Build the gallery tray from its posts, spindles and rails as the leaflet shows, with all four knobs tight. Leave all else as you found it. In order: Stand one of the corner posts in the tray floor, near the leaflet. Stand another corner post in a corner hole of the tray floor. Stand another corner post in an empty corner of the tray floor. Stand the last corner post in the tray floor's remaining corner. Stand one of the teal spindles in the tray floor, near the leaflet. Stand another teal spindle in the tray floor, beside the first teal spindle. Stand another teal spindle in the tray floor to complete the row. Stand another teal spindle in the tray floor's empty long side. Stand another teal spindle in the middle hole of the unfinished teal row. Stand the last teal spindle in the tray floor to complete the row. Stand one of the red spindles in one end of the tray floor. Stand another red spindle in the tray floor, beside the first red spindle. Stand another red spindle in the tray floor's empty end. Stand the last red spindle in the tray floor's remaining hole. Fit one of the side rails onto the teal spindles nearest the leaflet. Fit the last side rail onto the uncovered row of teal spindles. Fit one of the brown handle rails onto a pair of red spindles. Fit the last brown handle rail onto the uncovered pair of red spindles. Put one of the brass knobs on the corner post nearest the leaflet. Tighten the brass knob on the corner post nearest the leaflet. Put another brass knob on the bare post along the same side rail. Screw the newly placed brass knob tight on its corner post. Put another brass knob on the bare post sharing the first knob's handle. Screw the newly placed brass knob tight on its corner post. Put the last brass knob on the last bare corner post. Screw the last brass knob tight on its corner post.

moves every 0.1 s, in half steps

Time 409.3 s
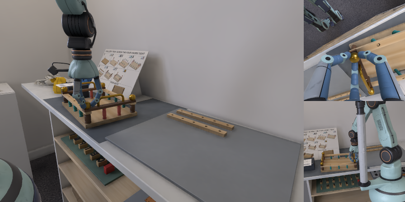C517 R442548393500600501530499595021t500481646i517509646m485510647e437414341

R500500500499610502500i488496494m509490494
R500500500500610500500
R500500500500612500500
R500500500502612501500
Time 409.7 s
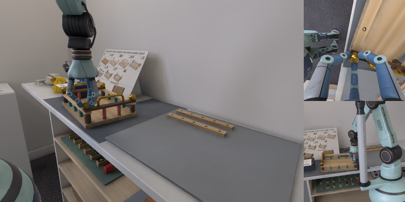C517 R442548393501600500591499541021t500481646i516509646m484509647e437414342

R501500498502610501500
R501500498499610502500
R500500500499610502500
R500500500500610500500
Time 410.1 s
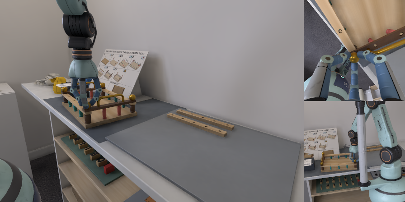C517 R442548393500600499592499460021t500481646i517506646m485510647e437415342

R501502498502610501500i488500495
R500502500501612503500t500508497i489499496m507491495
R500500500499612502500m509491495
R500500500500602500500t500509496i489497495m510491494
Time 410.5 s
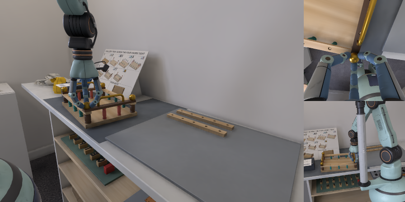C517 R442548393500600499533500405021t500481646i515509646m483508647e437415342

R500500500500564500500i489496495
R500500500500524500500i490496495
Rt500507497i491497496m509493495
hold
Rt500506498i494497497m507494497
R500498500t500502499i498499499m503498499
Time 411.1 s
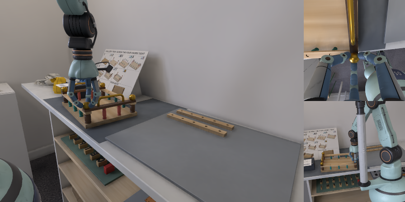C517 R442548393500600500514500401021t500481646i515509646m483509647e437415342

R500494500500492500500t500499500i501501500m499500500
R500490500500454500500t500497500i503502500m497501500
R500488500500412500500
R500492500501392498500
